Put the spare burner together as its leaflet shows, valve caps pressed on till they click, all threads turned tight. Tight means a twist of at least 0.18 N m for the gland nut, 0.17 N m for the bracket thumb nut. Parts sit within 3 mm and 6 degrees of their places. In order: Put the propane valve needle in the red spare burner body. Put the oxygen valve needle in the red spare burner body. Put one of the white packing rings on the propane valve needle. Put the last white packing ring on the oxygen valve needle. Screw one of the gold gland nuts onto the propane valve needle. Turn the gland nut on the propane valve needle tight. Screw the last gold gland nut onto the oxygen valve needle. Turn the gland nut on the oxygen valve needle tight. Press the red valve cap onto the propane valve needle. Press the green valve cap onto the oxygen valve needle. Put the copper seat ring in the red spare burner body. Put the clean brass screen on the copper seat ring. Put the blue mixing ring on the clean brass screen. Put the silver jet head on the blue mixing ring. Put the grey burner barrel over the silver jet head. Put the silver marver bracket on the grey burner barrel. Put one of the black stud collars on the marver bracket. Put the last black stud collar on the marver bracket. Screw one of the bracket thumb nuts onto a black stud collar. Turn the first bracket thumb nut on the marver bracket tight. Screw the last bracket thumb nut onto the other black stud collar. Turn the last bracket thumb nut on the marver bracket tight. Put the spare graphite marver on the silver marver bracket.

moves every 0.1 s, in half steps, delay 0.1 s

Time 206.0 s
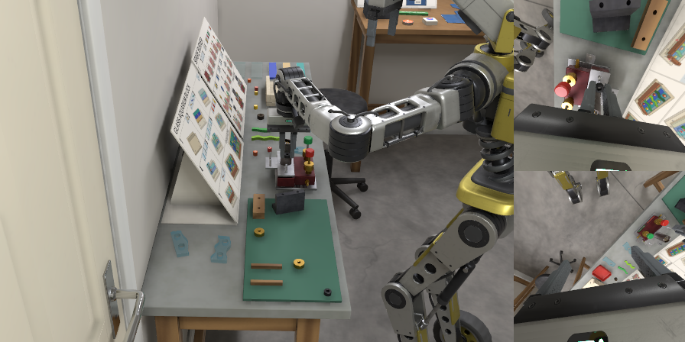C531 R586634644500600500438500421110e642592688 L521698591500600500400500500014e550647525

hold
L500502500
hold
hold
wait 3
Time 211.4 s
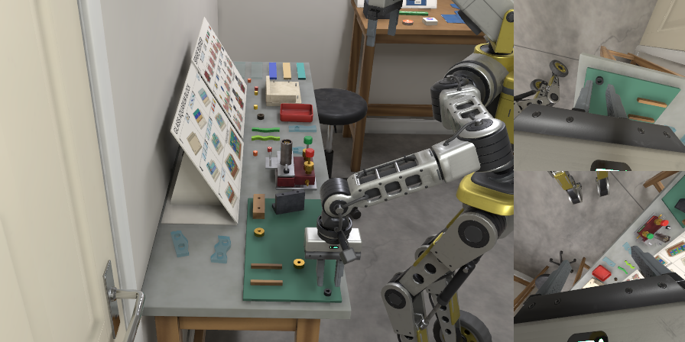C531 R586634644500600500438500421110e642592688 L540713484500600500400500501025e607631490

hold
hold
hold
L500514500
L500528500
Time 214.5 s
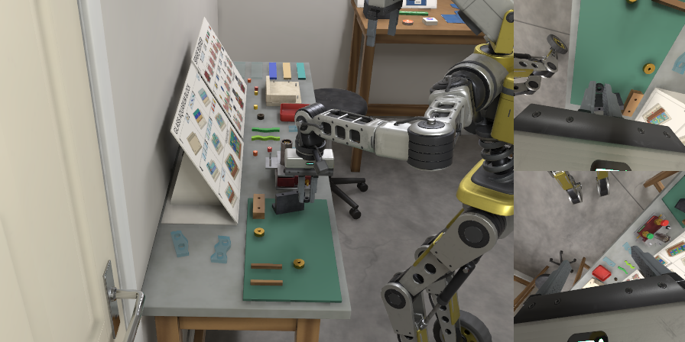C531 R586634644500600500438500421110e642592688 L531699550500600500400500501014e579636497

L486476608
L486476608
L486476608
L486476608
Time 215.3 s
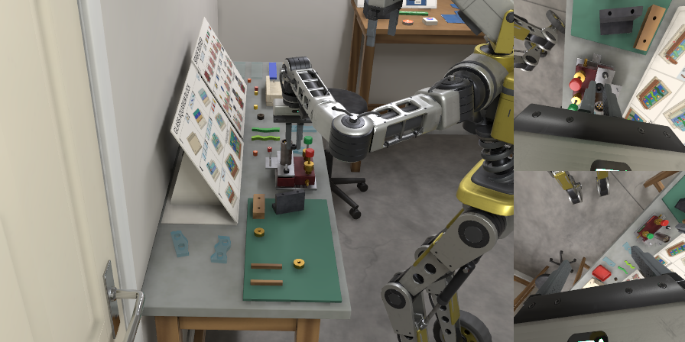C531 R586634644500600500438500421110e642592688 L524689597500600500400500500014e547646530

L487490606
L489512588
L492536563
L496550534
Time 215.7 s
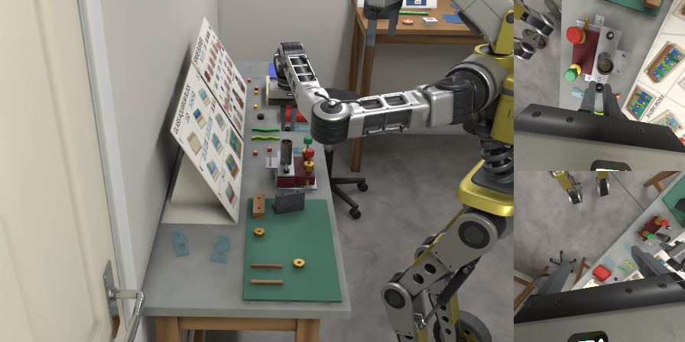C531 R586634644500600500438500421110e642592688 L522691616500600499400500500014e541649548

L497548514
L499534503
L500520500
hold
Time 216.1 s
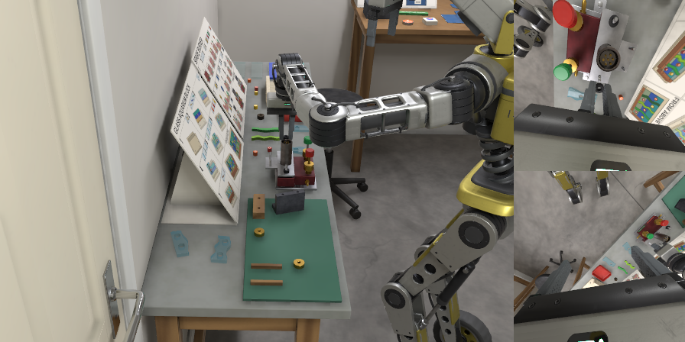C531 R586634644500600500438500421110e642592688 L522699618500600500400500500014e541652549

hold
hold
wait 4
L500508500
L500514500
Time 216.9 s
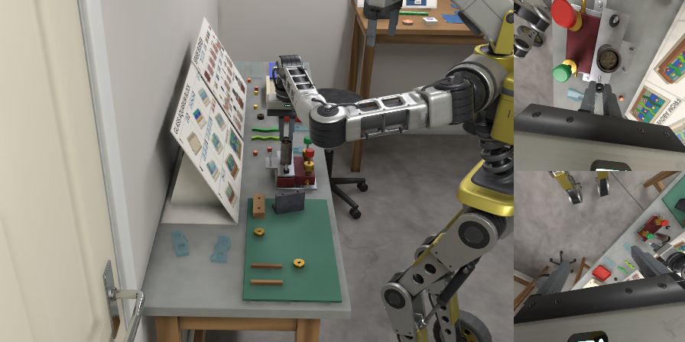C531 R586634644500600500438500421110e642592688 L521699618500600500400500501014e541652548

L499518498
L500518500
L500518500
L500514500
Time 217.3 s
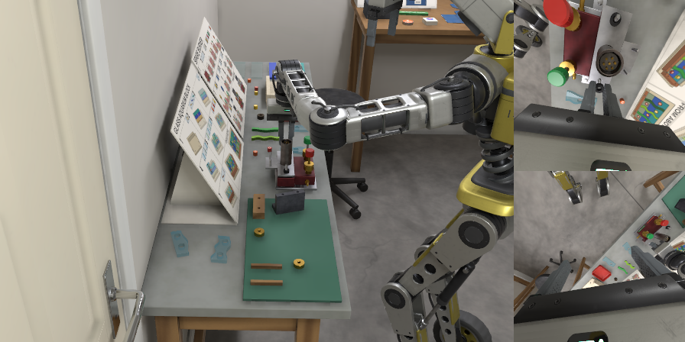C531 R586634644500600500438500421110e642592688 L521703617500600500400500501014e542653548

hold
hold
hold
L500512500
L500524500
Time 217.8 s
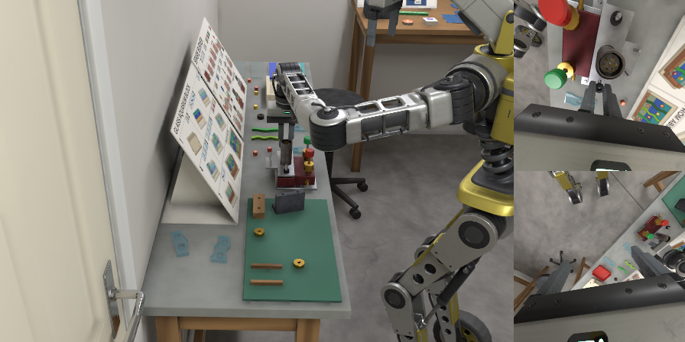C531 R586634644500600500438500421110e642592688 L521704617500600500400500501014e542654548

L500528500
L500522500500500500510
L500512500500500500508
hold
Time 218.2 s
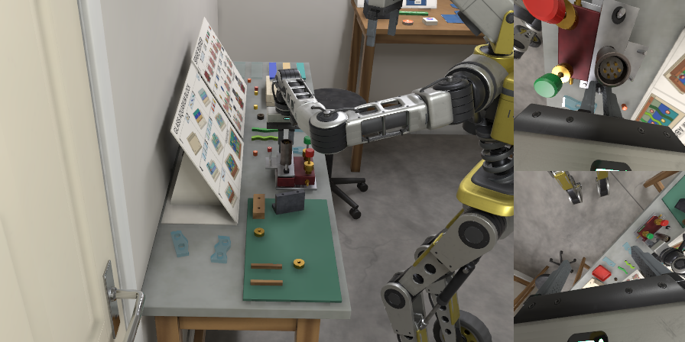C531 R586634644500600500438500421110e642592688 L521709617500600500400500501024e542656548

hold
hold
hold
L500486500
L500470500
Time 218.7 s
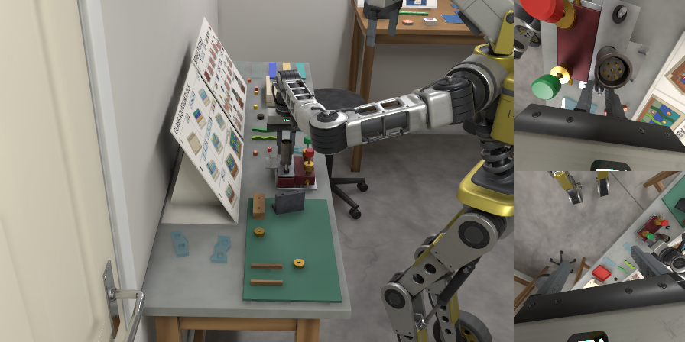C531 R586634644500600500438500421110e642592688 L521708617500600500400500501022e542655548

L500450500500498500500
L500434500500492500512
L499420498500482500500e495466504
L499416492500474500500e497462497
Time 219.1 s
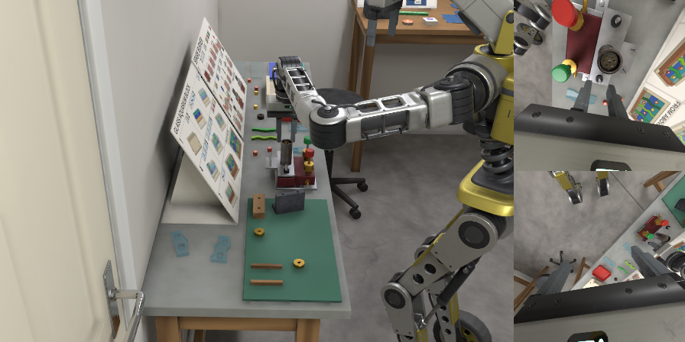C531 R586634644500600500438500421110e642592688 L521695617500600500400500494034e541651548

L494432474499472498500
L489456455499472498500
L482486432500470500500
L481508417500466500500
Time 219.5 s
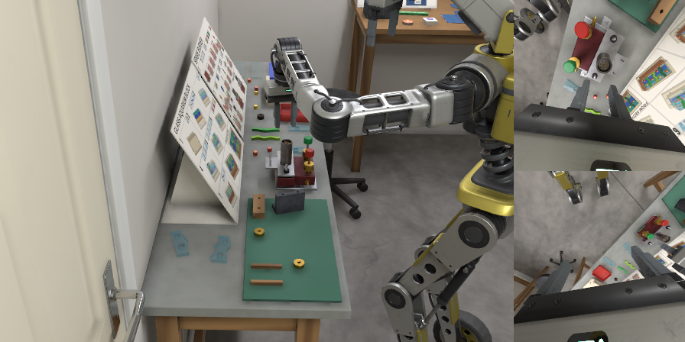C531 R586634644500600500438500421110e642592688 L519685608500600500404500472034e542646542

L481520411500464500500
L481526411500464500500
L481528411500464500500
L479528412499464498500
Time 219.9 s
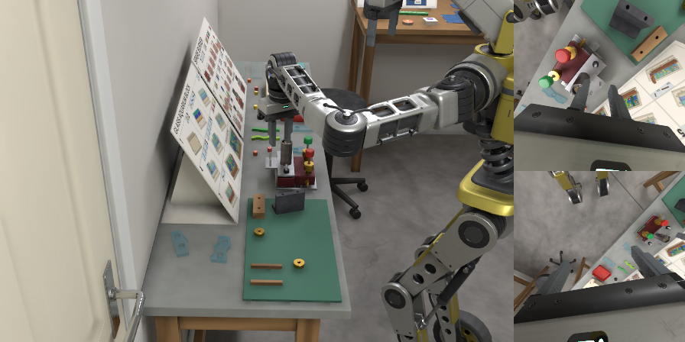C531 R586634644500600500438500421110e642592688 L515690589500600501415500448034e549647526

L479526412497464499500
L478528410498464501500
L479528412500464500500
L481526411500464500500
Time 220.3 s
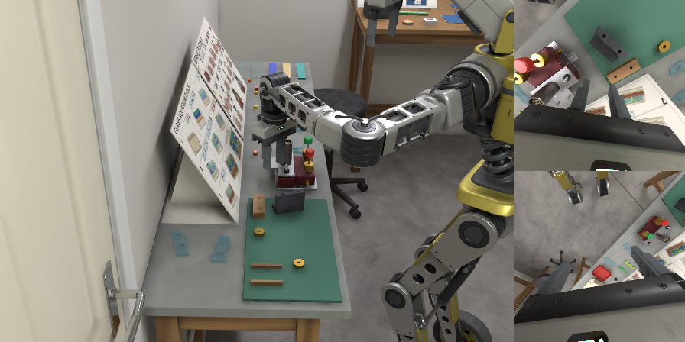C531 R586634644500600500438500421110e642592688 L510697567500600500435500424034e557645515

L481526411500464500500
L479528412500464500500
L479528412500464500500
L479528412498466501500
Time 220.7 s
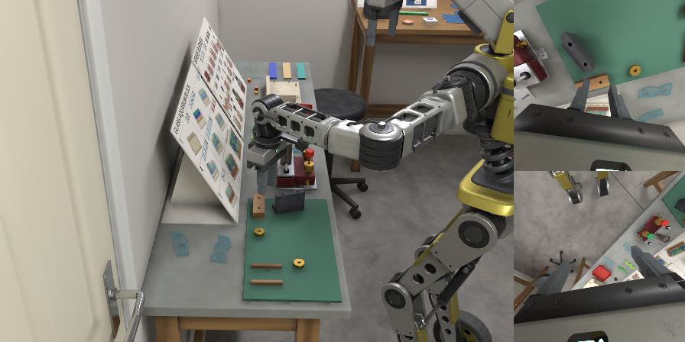C531 R586634644500600500438500421110e642592688 L506702551501600500454501411034e564642508

L482530419498468501500
L484534431500474500500
L490536452500484500500
L494536472500492500500
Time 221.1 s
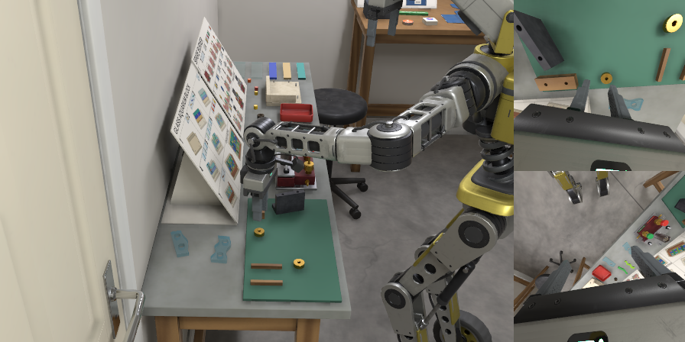C531 R586634644500600500438500421110e642592688 L503709536501600500472500404034e567641505

L498526488
L499514498
L501506502
hold
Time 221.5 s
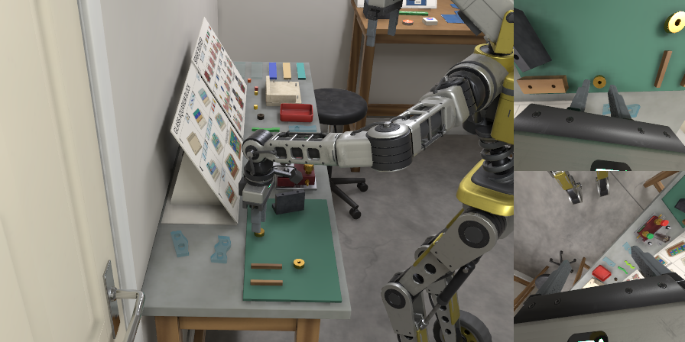C531 R586634644500600500438500421110e642592688 L503713534501600500473500404034e566641505

L500500500
hold
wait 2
L502512499
L502526499
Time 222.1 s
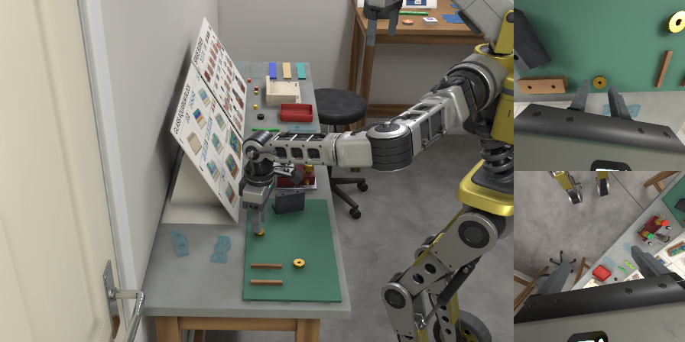C531 R586634644500600500438500421110e642592688 L503714534501600500473500404034e566641505

L502532499
L500528500
L500516500499498503500
hold
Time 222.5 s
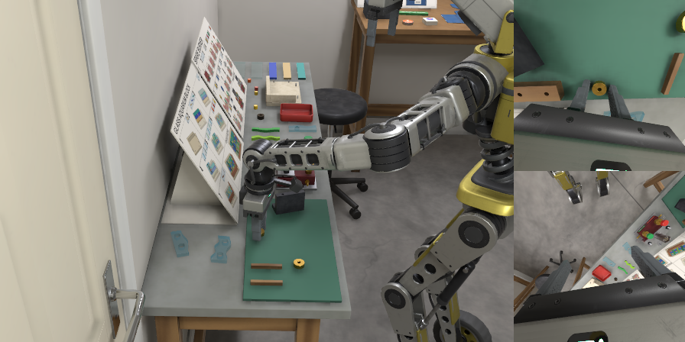C531 R586634644500600500438500421110e642592688 L503719534500600500474500404034e566642506

L500500500500500500500
L500500500500500500466
L500500500500500500500
hold
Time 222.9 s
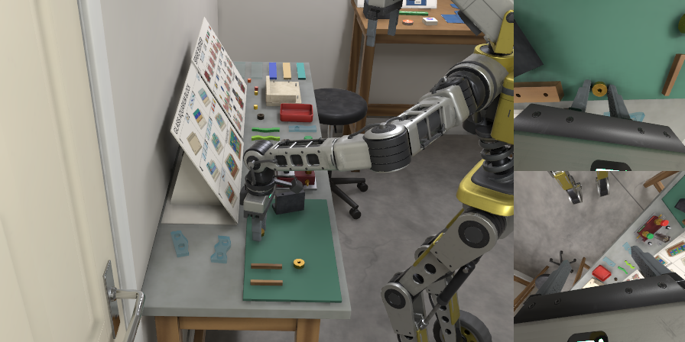C531 R586634644500600500438500421110e642592688 L503719534500600500474500404023e566642506

hold
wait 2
L500486500
L499470503
L503448514
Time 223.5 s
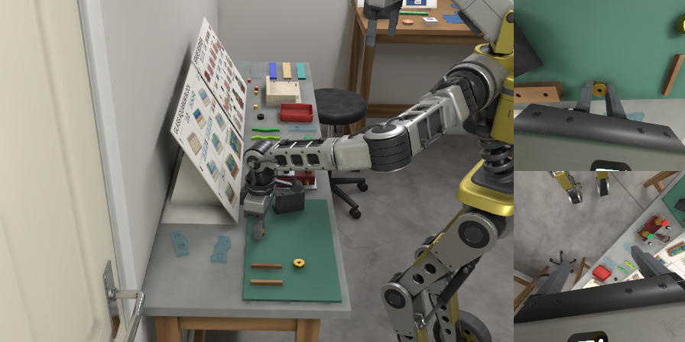C531 R586634644500600500438500421110e642592688 L503717534500600500474500404023e566642506

L509434529
L518436553
L526452578
L529470594502498499500
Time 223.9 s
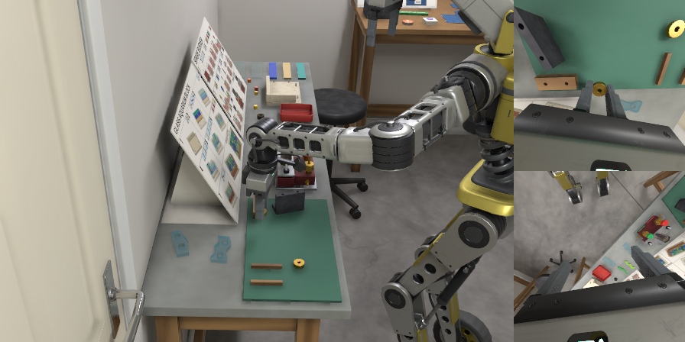C531 R586634644500600500438500421110e642592688 L506705543499600500474500404023e566641505

L531480597
L532484599
L531484597499498498500
L531484597e460512541
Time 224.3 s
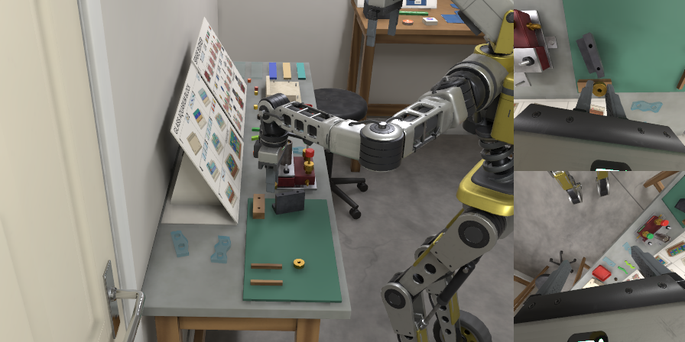C531 R586634644500600500438500421110e642592688 L512700564500600500475500403023e560645511

L531484597e458508548
L529486592
L527490582
L519498561
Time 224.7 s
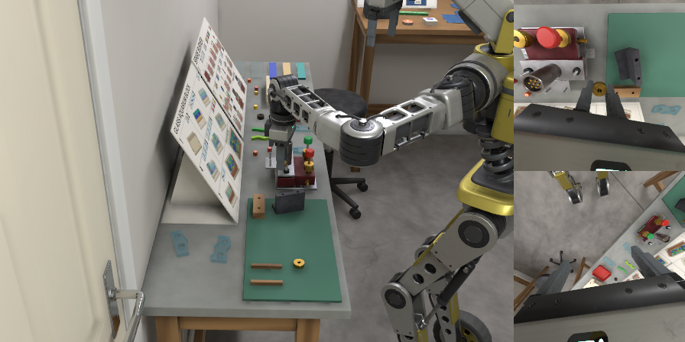C531 R586634644500600500438500421110e642592688 L519697584500600500476500403023e552647522

L514506542
L508512521
L503510507
L500506500
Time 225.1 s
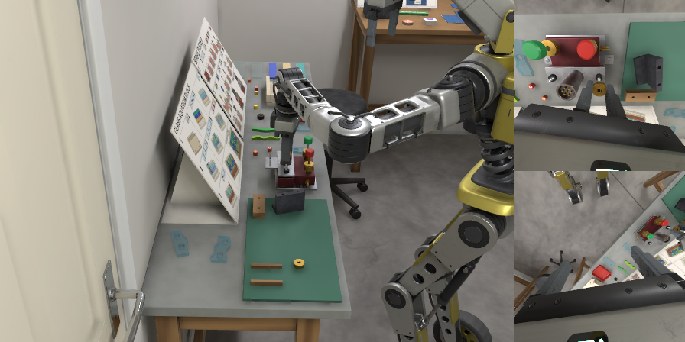C531 R586634644500600500438500421110e642592688 L521698592500600500476500403023e550648526

hold
hold
hold
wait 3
L500512500
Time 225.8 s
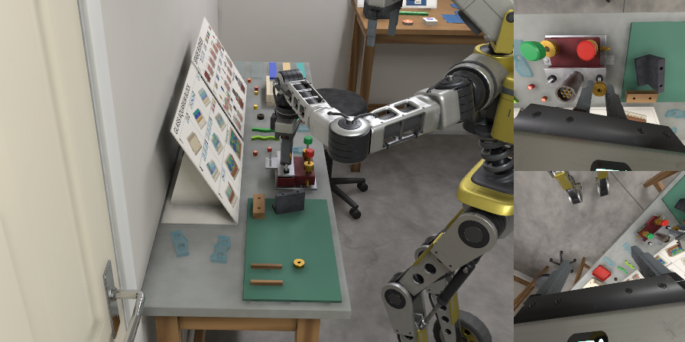C531 R586634644500600500438500421110e642592688 L521699592500600500475500403023e550648525

L498522501
L498524501
L500520500
L500512500
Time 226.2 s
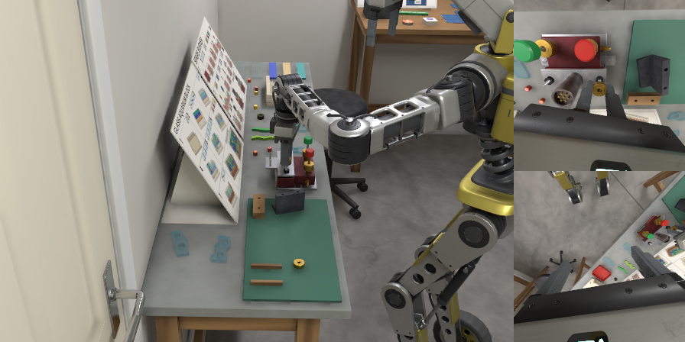C531 R586634644500600500438500421110e642592688 L521703592500600500475500403023e550650526

hold
hold
hold
L500504500
L500510500
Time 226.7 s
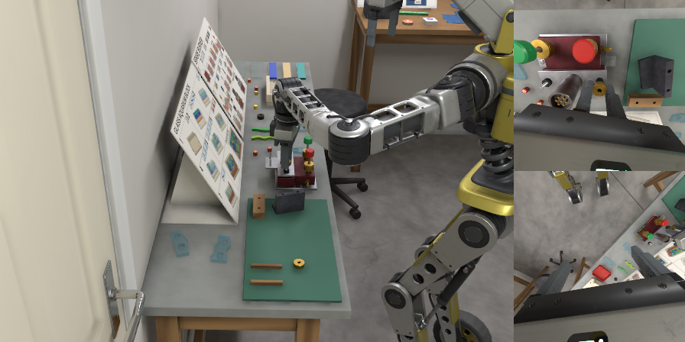C531 R586634644500600500438500421110e642592688 L521704592500600500475500403023e550650526

L500512500
L500510500500506500500
L500506500501542502500
L500502500501580502500
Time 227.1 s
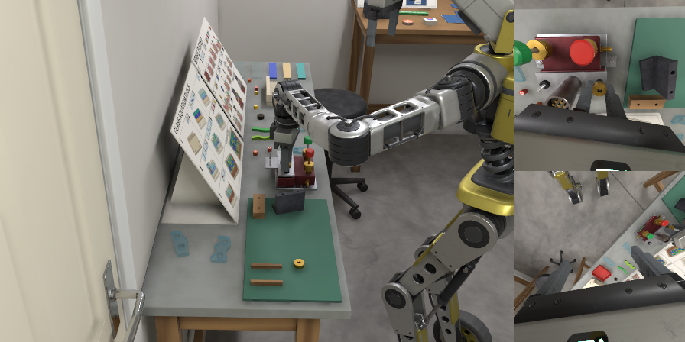C531 R586634644500600500438500421110e642592688 L521706592500600500470500404023e550650525

L500502500500600500500
L500502500500604500500
L500502500500604500500
L500502500500604500500e498492501
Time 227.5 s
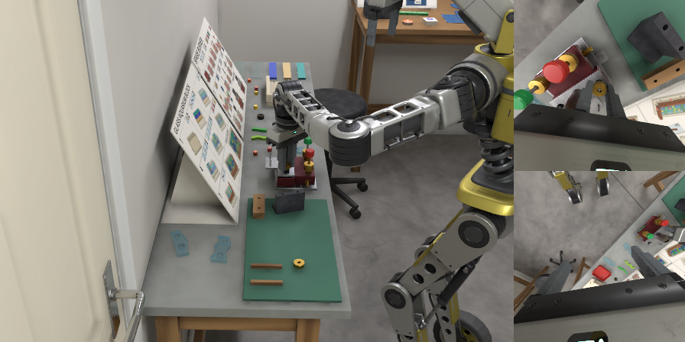C531 R586634644500600500438500421110e642592688 L521706592500600500414500448023e550650525

L500502500500604500500
L500502500500604500500
L500502500500604500500
L498502501500604500500
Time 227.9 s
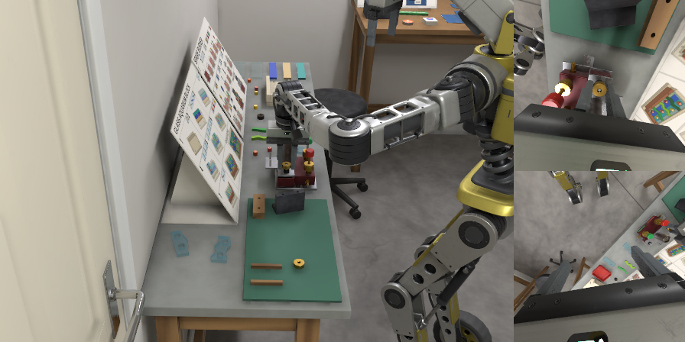C531 R586634644500600500438500421110e642592688 L521706592500600500403500523023e550650525

L498502501500604500500
L498502501500604500500
L498502501500604500500
L498502501500604500500
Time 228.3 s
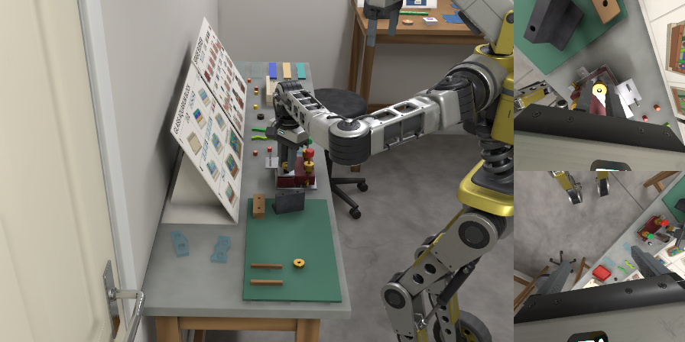C531 R586634644500600500438500421110e642592688 L521706592500600500446500584023e550650525

L498502501500604500500e500494500
L498502501500604500500
L498502501500604500500
L498502501500604500500
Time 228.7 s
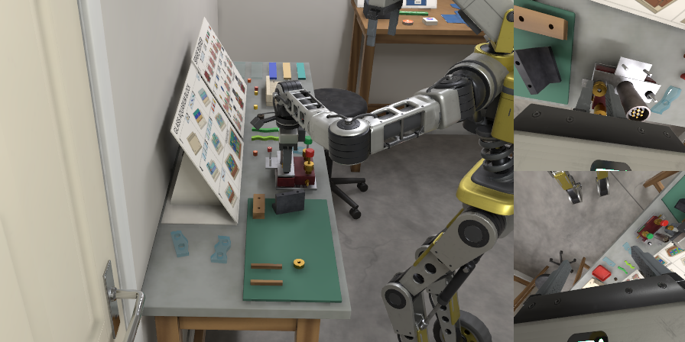C531 R586634644500600500438500421110e641592688 L521706591500600500520500598023e550649526

L498502501502604499500
L498502501502598499500
L498502501500562500500
hold
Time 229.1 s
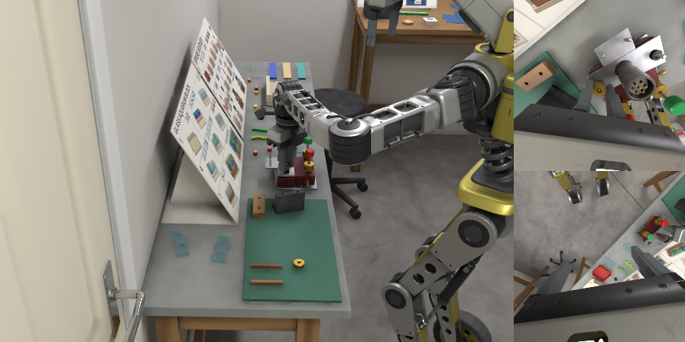C531 R586634644500600500438500421110e641592688 L521706591500600500580500560023e550649526

hold
hold
L498502501500500500510
L498502501500500500508
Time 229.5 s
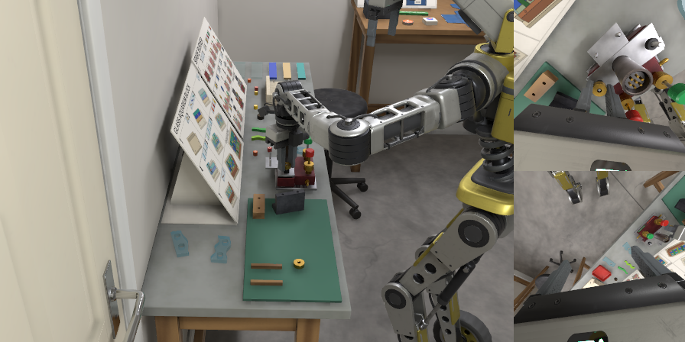C531 R586634644500600500438500421110e642592688 L521706591500600500582500557032e550650526

hold
hold
L500500500501474502500
L500500500500432500500
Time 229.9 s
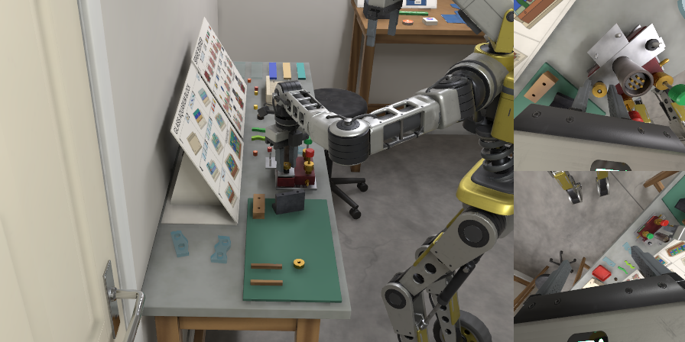C531 R586634644500600500438500421110e642592688 L521707592500600500573500568031e550650526

L500500500500402500500e499492498
L500500500500392500500
L500498500500392500500
L500498500500392500500
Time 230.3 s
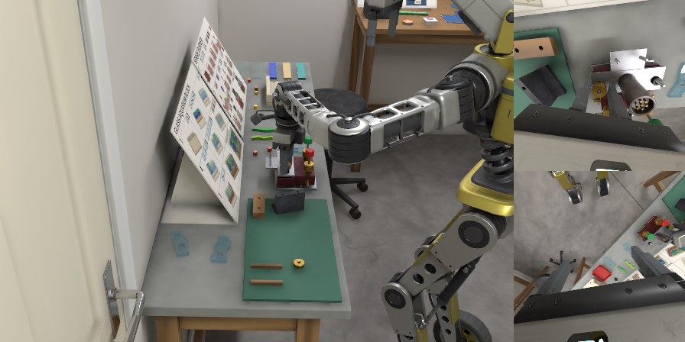C531 R586634644500600500438500421110e642592688 L521707591500600500514500599031e550649525

L500500500500392500500
L500500500500390500500
L500500500500390500500
L500500500500392500500
